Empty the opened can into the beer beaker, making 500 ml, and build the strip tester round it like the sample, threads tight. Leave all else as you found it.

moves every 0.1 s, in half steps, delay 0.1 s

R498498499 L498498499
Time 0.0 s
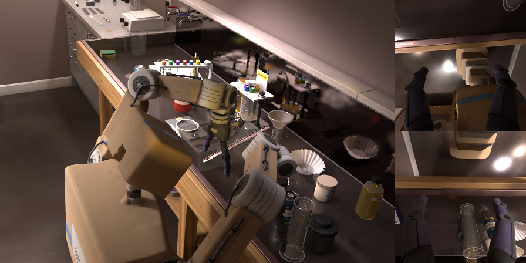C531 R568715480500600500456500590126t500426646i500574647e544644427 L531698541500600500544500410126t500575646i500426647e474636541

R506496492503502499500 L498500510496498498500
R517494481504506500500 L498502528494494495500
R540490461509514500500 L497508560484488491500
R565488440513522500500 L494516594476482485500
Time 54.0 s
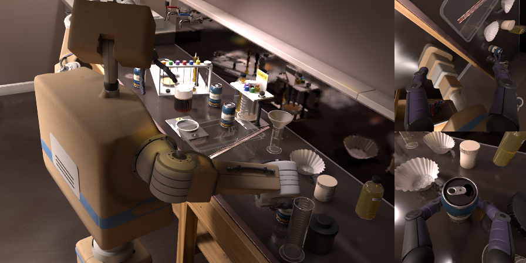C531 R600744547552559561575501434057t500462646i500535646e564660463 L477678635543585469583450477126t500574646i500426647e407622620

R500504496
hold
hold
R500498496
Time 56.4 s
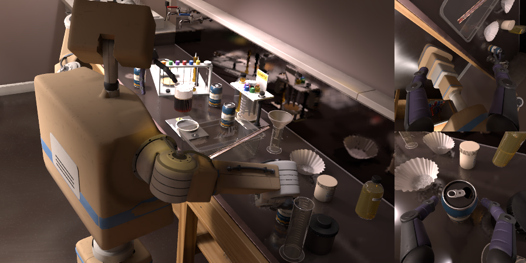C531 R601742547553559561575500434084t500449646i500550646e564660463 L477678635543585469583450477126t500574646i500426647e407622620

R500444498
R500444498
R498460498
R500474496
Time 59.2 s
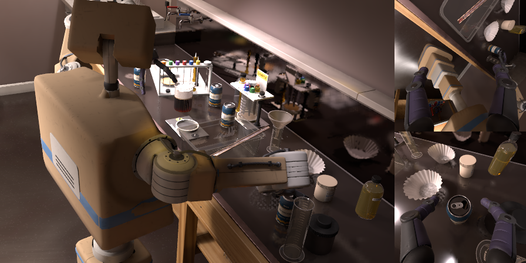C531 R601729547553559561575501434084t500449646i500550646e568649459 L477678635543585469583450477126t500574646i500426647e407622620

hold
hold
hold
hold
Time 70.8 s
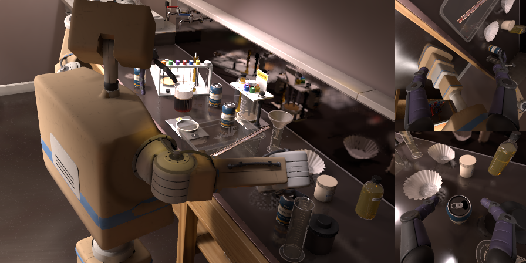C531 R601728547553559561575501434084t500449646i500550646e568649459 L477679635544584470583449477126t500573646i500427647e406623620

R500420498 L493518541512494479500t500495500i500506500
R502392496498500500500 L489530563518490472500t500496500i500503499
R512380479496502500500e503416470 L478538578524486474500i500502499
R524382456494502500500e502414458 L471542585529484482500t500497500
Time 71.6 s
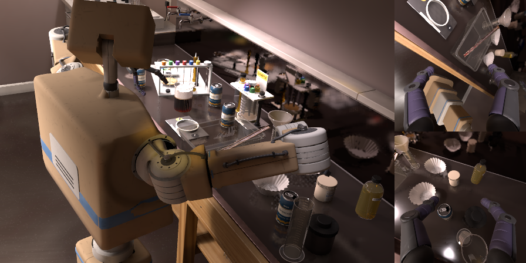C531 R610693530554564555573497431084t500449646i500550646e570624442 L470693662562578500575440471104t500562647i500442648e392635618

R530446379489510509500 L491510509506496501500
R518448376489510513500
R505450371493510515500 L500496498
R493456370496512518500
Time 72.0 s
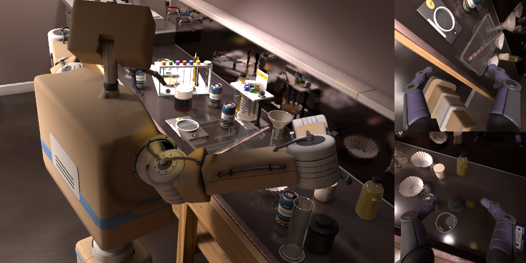C531 R615682505552571546568498427084t500449646i500550646e567617423 L468696665561579504576442471111t500564646i500437647e391636618

R479464371498510520500e464498407 L500496496
R465470372500510524500
R448478380502508526500
R439486395504506526500
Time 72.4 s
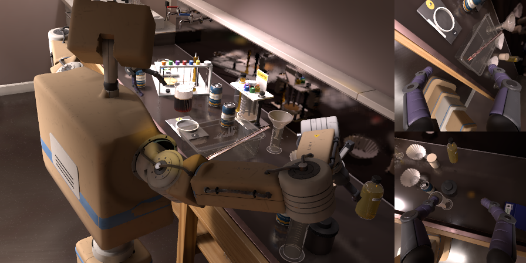C531 R608675475543579543562509422084t500449646i500550646e557620395 L468696665561579504576442471112t500564646i500436647e392636618

R450494424506504522500
R466498453503502516500
R482500477
R493498493
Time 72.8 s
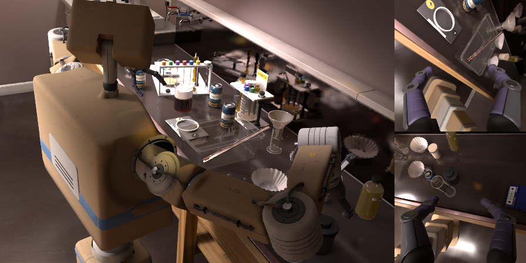C531 R600674464535582545559518421084t500449646i500550646e552627387 L468696665561579504576442471112t500564646i500436647e392636618

hold
hold
hold
hold
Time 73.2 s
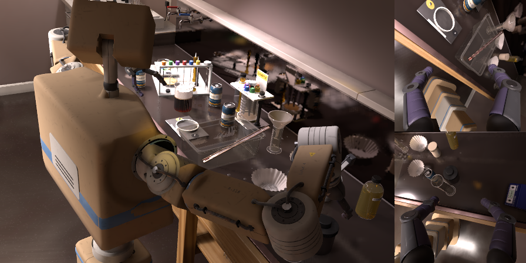C531 R600674464535582545559518421084t500449646i500550646e552627386 L468696665561579504576442471112t500564646i500436647e392636618

L498494496
L498494494
L498494494
hold
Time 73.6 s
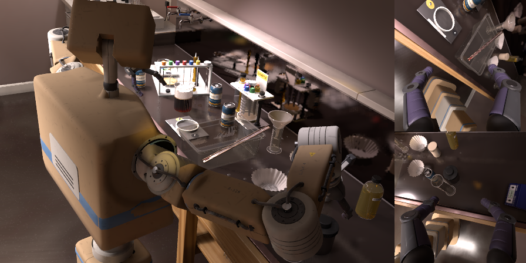C531 R600674464535582545559518421084t500449646i500550646e552627386 L468695664561579504576442471112t500564646i500436647e391636618

hold
hold
hold
hold
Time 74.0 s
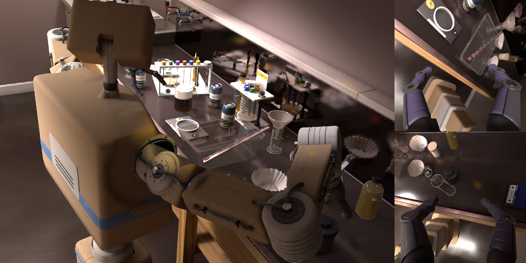C531 R600674464535582545559518421084t500449646i500550646e552627386 L468695664561579504576442471112t500564646i500436647e391636617

hold
hold
B501504498
B503511496
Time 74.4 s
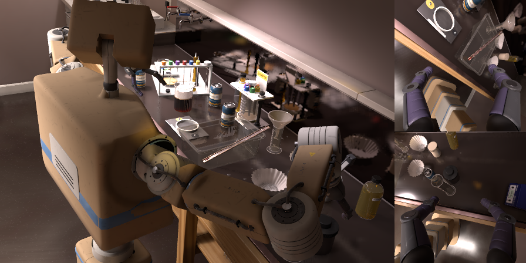C531 R600674464535582545559518421084t500449646i500550646e552627386 L468695664561579504576442471112t500564646i500436647e391636617

B505519494
B507526492
R494496505500500500500 B509532490
B511539488
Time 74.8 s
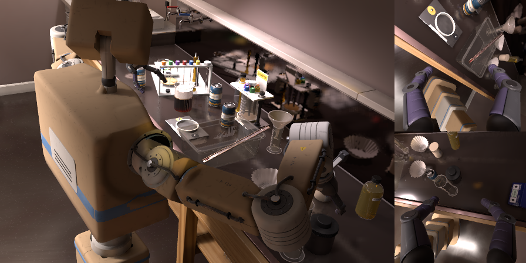C531 R596674470536582544557518420084t500449646i500550646e547627392 L469695672561579503576442469112t500565646i500436646e391636626

B513545485
B514550483
B515553483
B517559481
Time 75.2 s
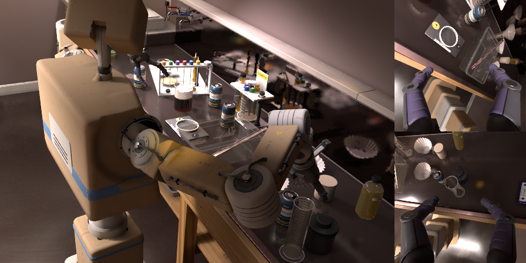C531 R589674482537582543554519418084t500449646i500550646e537627406 L470695691561579500574443466112t500565646i500436647e390636646

B518562480
B519565479
B520567478
R498498498 B521570477
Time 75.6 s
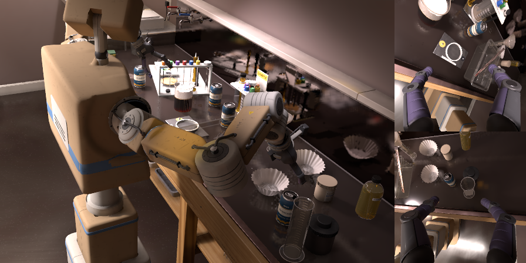C531 R579674501540582540549518415084t500449646i500550646e523627427 L473695716561579496572442461112t500565646i500436646e391636675

B521571477
B520571477
B520570477
B521571477
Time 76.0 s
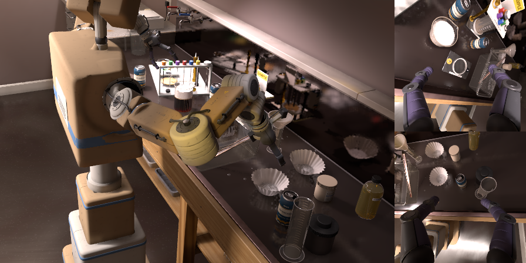C531 R570674523543582537543518411084t500449646i500550646e509627452 L479695744561579492569442457112t500565646i500436646e394636709

B520569478
B519565479
B518562479
B517559480
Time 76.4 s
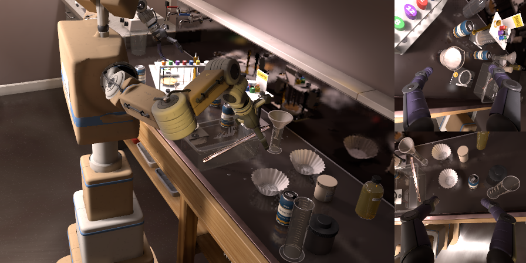C531 R562674544545582535537518409084t500449646i500550646e497627477 L486695771560579488566442452112t500565646i500436646e399636741

B515554483
B515551484
B513543486
B511539487
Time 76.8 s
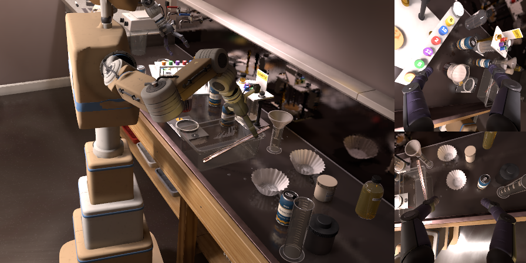C531 R557674560547582532532518407084t500449646i500550646e488627498 L493695791559579485564442449112t500565646i500436646e405636767

B508532489
B507527491
B505519494
B504512496
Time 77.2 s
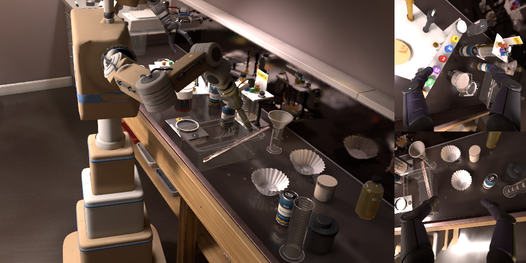C531 R554674571548582531529518406084t500449646i500550646e483627513 L498695803559579483562442447112t500565646i500436646e409636785

B502505498
hold
hold
hold
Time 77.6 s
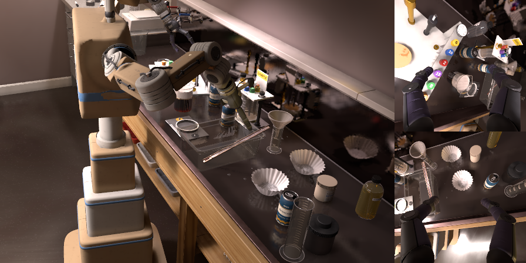C531 R554674571548582531529518406084t500449646i500550646e482627514 L499695804559579483562442446112t500565646i500436646e410636786

hold
hold
hold
hold
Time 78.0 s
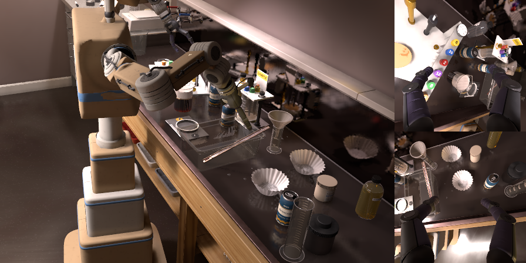C531 R554674571548582531529518406084t500449646i500550646e483627514 L498695804559579483562442447112t500565646i500436646e410636786

hold
hold
hold
hold
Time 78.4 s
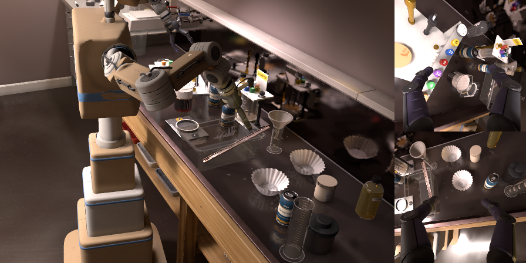C531 R554674571548582531529518406084t500449646i500550646e483627514 L498695804559579483562442446112t500565646i500436646e410636786

hold
hold
hold
hold
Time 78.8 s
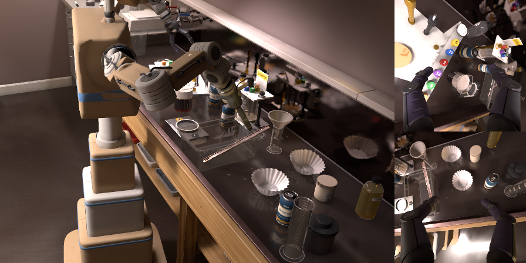C531 R554674571548582531529518406084t500449646i500550646e483627514 L498695804559579483562442446112t500565646i500436646e410636786

hold
hold
hold
hold
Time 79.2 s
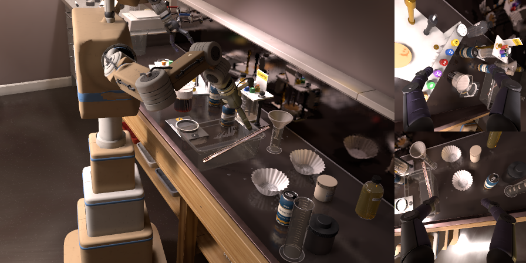C531 R554674571548582531529518406084t500449646i500550646e483627514 L498695804559579483562442446112t500565646i500436646e410636786

hold
hold
hold
hold
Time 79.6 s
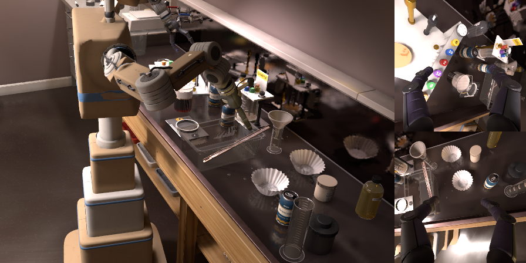C531 R554674571548582531529518406084t500449646i500550646e483627514 L498695804559579483562442446112t500565646i500436646e410636786

hold
hold
hold
hold
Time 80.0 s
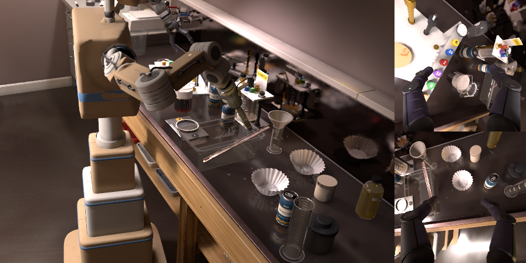C531 R554674571548582531529518406084t500449646i500550646e483627514 L498695804559579483562442446112t500565646i500436646e410636786

L496498500
L488506508503498501500
L480520518508498503500
L467542537515496509500
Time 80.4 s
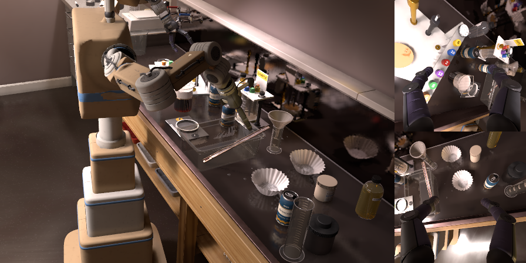C531 R554674571548582531529518406084t500449646i500550646e483627514 L497697805559580485563444446112t500565646i500436646e410636786

L454564554521494512500
L457580564529496515500
L465586567536496516500
L470582578542496516500
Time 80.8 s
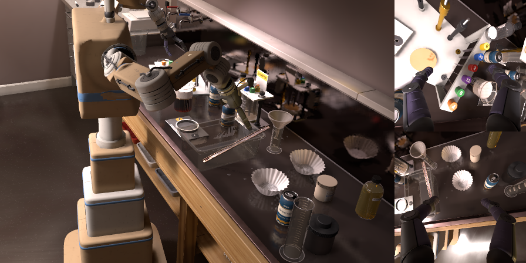C531 R554674571548582531529518406084t500449646i500550646e483627514 L488714820549587503569463438112t500565646i500436646e410639786

L472572579544498515500
L469584552536504521500
L467600515525508526500
L472600497518508525500
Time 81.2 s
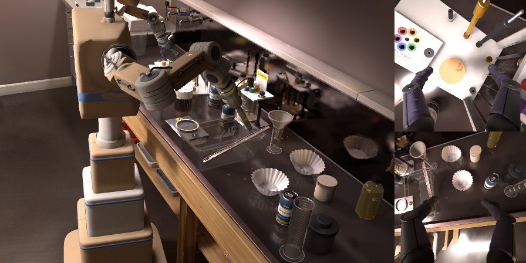C531 R554674571548582531529518406084t500449646i500550646e483627514 L483730832539589523571487431112t500565646i500436646e414641786

L480584494513506518500
L489554494507504510500
L494532496
L497514497
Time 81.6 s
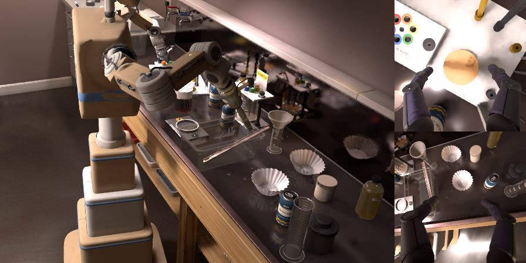C531 R554674571548582531529518406084t500449646i500550646e483627514 L479746831529591528569500428112t500565646i500436646e422647786

L497508499
hold
hold
hold
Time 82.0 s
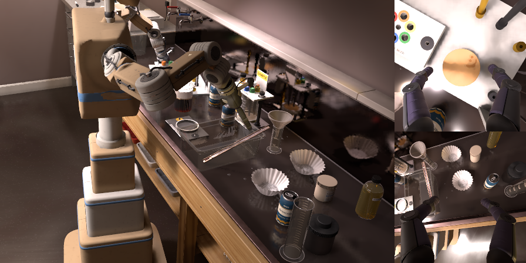C531 R554674571548582531529518406084t500449646i500550646e483627514 L479748831529591528569500428112t500565646i500436646e423648785

hold
hold
hold
hold
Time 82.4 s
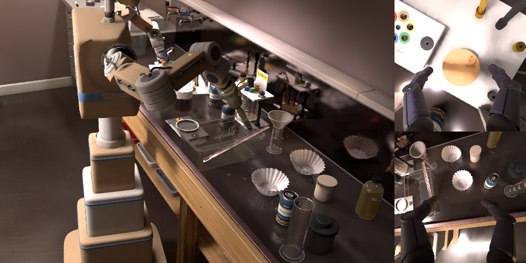C531 R554674571548582531529518406084t500449646i500550646e483627514 L479748831529591528569500428112t500565646i500436646e423648785

hold
hold
hold
hold
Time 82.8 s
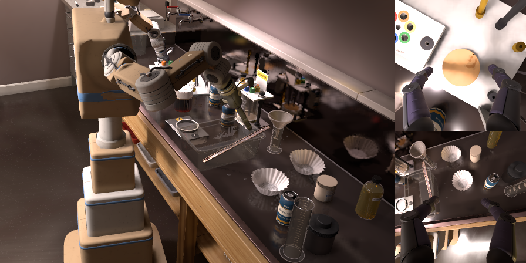C531 R554674571548582531529518406084t500449646i500550646e483627514 L479748831529591528569500428112t500565646i500436646e423648785

hold
hold
hold
hold
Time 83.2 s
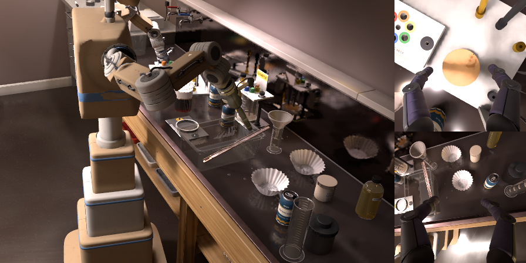C531 R554674571548582531529518406084t500449646i500550646e483627514 L479748831529591528569500428112t500565646i500436646e423648785

hold
hold
hold
hold
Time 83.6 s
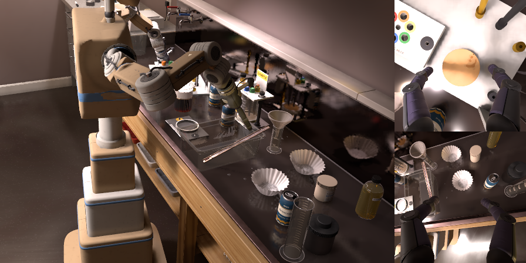C531 R554674571548582531529518406084t500449646i500550646e483627514 L479748831529591528569500428112t500565646i500436646e423648785

hold
hold
hold
hold
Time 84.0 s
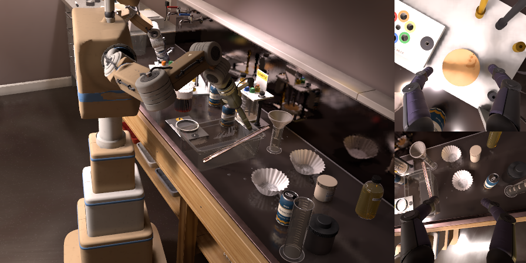C531 R554674571548582531529518406084t500449646i500550646e483627514 L479748831529591528569500428112t500565646i500436646e423648785

hold
hold
hold
hold
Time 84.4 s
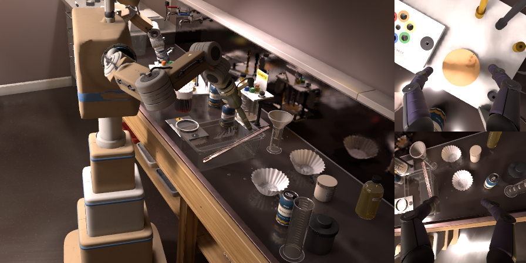C531 R554674571548582531529518406084t500449646i500550646e483627514 L479748831529591528569500428112t500565646i500436646e423648785

hold
hold
hold
hold
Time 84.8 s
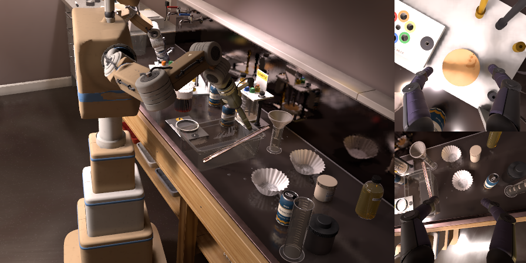C531 R554674571548582531529518406084t500449646i500550646e483627514 L479748831529591528569500428112t500565646i500436646e423648785

hold
L499500498
L499504498
L499510498
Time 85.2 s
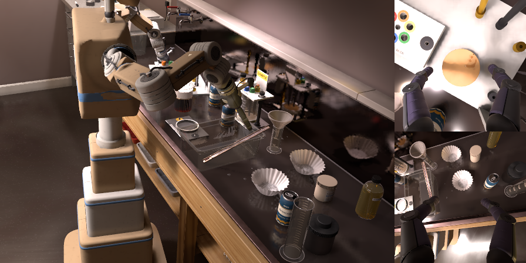C531 R554674571548582531529518406084t500449646i500550646e483627514 L479749831529591528569500428112t500565646i500436646e423649785

L500516500
L498522501
L499526498
L499522498
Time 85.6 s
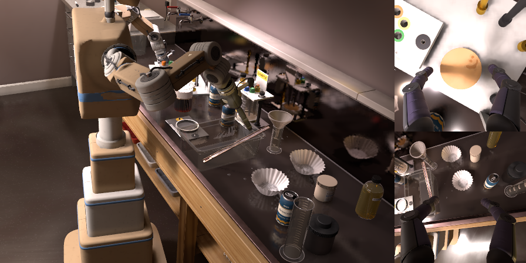C531 R554674571548582531529518406084t500449646i500550646e483627514 L479753831529591528569500428112t500565646i500436646e426651784

L497516499
L497508497
L497502499
hold
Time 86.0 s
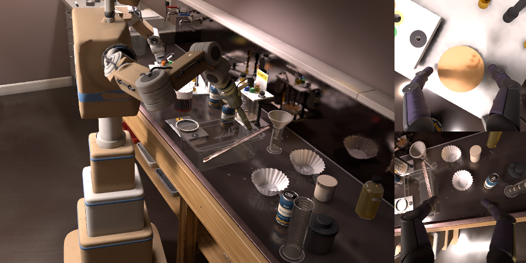C531 R554674571548582531529518406084t500449646i500550646e483627514 L479757831529591528569500428112t500565646i500436646e428654784

hold
hold
hold
hold
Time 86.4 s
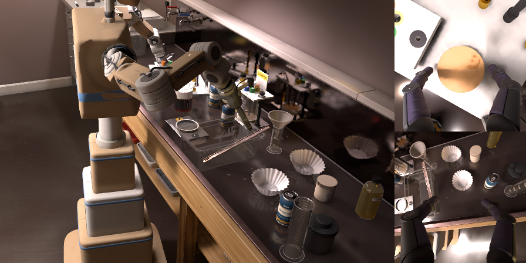C531 R554674571548582531529518406084t500449646i500550646e483627514 L479757831529591528569500428112t500565646i500436646e428654783

hold
hold
hold
hold
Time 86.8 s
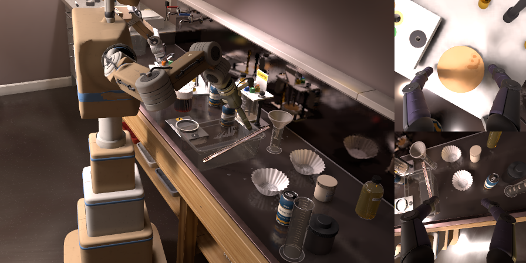C531 R554674571548582531529518406084t500449646i500550646e483627514 L479757831529591528569500428112t500565646i500436646e428654783

hold
hold
hold
hold
